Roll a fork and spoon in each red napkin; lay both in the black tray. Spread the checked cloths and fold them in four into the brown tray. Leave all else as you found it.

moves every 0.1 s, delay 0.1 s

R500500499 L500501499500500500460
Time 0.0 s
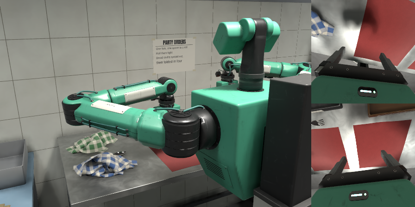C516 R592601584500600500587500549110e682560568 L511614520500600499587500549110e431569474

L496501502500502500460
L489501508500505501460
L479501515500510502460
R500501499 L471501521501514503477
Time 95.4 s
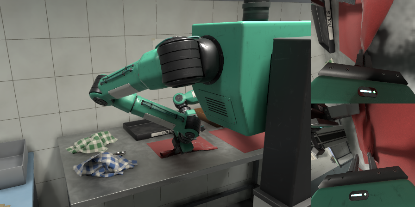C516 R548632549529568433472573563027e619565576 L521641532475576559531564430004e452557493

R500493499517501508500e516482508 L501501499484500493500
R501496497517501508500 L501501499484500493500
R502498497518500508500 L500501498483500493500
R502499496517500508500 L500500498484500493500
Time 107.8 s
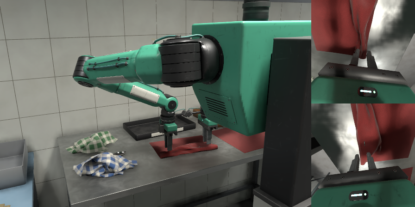C516 R560635542500600500470500595024e641557579 L512636527500600500530500405024e440538486

R516508499 L494509491
R513507500 L495507493
R509506499 L497505495
R505507499 L499506497
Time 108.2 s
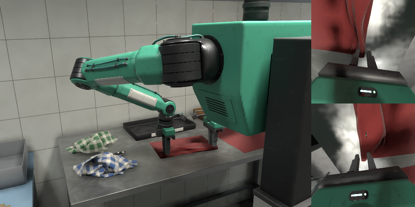C516 R566638542500600500469500595024e648558577 L509639524499600500530500405024e439539484

R502508499 L500508498
R500509499 L500509499
R500509499 L500509499
R500509500 L500509499
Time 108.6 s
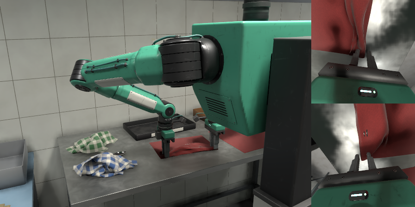C516 R568641542500600500469500595024e649559577 L509642523499600500530500405024e439541483

R501508500 L500508500
R501505499 L501506500
hold
hold
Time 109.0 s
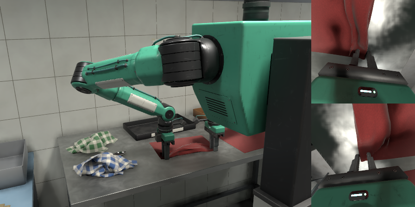C516 R568644542500600500469500595024e648560576 L509645524499600500530500405024e439543484

R500502499500500500497 L500502498500500499497
R500502499500500500496 L500502498500500499496
hold
R501502498499500500497 L501503499500500500497
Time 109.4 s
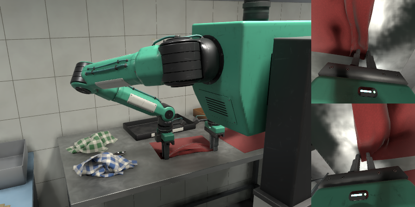C516 R568644542500600501469500595020e648560576 L508645523500600500530500405020e439543483

hold
R501502499500500500497 L501502498500500500497
hold
R501502499500501500497 L500503499499500500497
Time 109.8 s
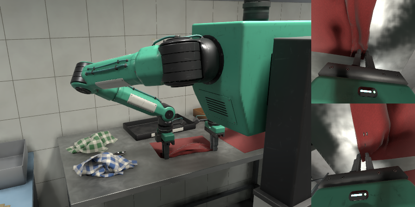C516 R568644542500600500469500595014e648560576 L509645523500600501530501405014e439543483

hold
R501502499499500500497 L500502498500500500497
hold
R500502499500500500497 L501503499500500499497
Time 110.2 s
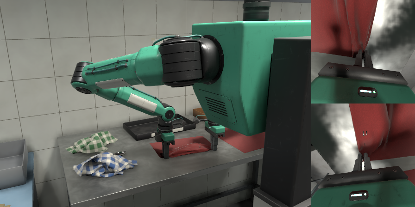C516 R568644542500600500470500595007e649560576 L509645523499600500530500405007e439543483

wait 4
L500503498
hold
hold
hold
R500499500499500499497 L500499500499500500497
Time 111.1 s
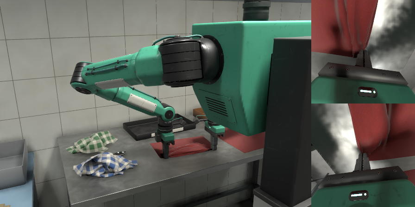C516 R568644542500600500470500595002e649560576 L509645523500600500530500405002e439543483

R500496501498500499500 L499496501498500500500
R500491503497500499500 L499491503497500499500
R500487504496500499505 L498488504496500499505
R499487506495500499500 L497487505495500499500
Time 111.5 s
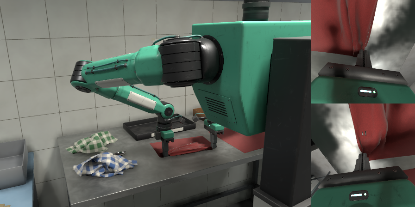C516 R568641544501600497470503595002e649559577 L508642525501600497530497405002e439542483

R498489508495500498500 L497489507495500498500
R497491509494500498500 L497491509494500498500
R497491510493500498500 L496491510493500498500
R497493511493500498500 L496492511493500498500e505494508
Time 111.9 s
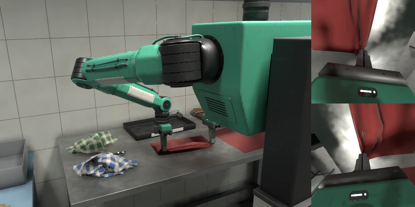C516 R567637547503599490470511595002e650555578 L507638528503599490530489405002e439539485

R497495511494500497500 L496495511494500498500
R496496512495500498500 L495497511494500498500
R496497512495500498500e495494503 L496498512495500499500
R497499509496500498500 L497499510496500499500
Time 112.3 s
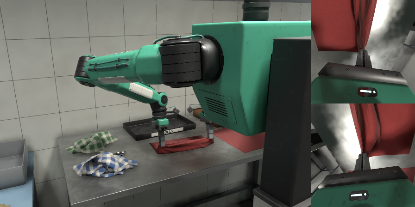C516 R565634553506598479471522593002e649553579 L505634534507597479529478407002e441537488

R498500506497500499500 L498500507497500499500
R499500503
L500500500
hold
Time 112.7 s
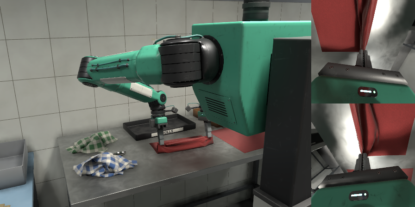C516 R564633556508597475471526592002e647552579 L504634536508597475529474408002e443538490

hold
R500501499
hold
R499501501499500499500 L499501501499500500500
R499502504497500499500 L498502504498500499500
